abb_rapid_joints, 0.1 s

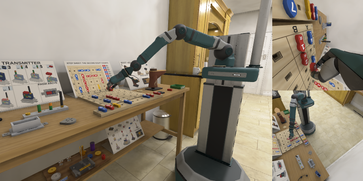R joints 44 63 70 -9 -59, 609 -553 64, 0 -71 -71, 100 -1 1, 5, tips 16 32 124, 15 61 125, 6 45 63. Torso joints 672. Base. Camera 1187 214 250, -73 -66 -21, -67 74 1
MoveAbsJ [43.6,63.1,70.3,-9.5,-58.8], vmax, fine, tool0;
g_MoveTo 5.2;
Set_thumb [16.0,32.4,123.9];
Set_index [15.5,60.6,125.2];
Set_middle [6.5,44.5,63.1];
Set_torso [672.2];
Set_base [0.0,0.0,0.0];

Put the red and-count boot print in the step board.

MoveAbsJ [44.4,69.4,59.3,-5.4,-59.9], vmax, fine, tool0;
g_MoveTo 0.0;
Set_thumb [17.2,41.5,121.2];
Set_index [16.5,51.8,122.4];
Set_middle [6.4,44.1,63.3];
Set_base [-0.1,0.0,0.0];
